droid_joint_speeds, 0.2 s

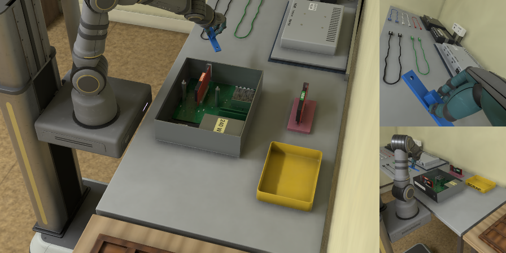R joints -20 6 24 115 44 25 -33, 329 371 140, -23 27 -93, 67 74 4, 9, tips 14 27 105, 18 49 107, 3 49 105. Torso joints 442. Base. Camera 747 -1154 1201, -23 69 -69, 95 30 -1

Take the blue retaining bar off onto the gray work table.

[0.16, 0.55, 0.35, 0.08, 0.48, -0.61, -0.63, 1.00, -0.005, -0.006, 0.000, 0.000, 0.000, 0.000, 0.000, 0.000, 0.000, 0.000, 0.000, 0.000, 0.00]
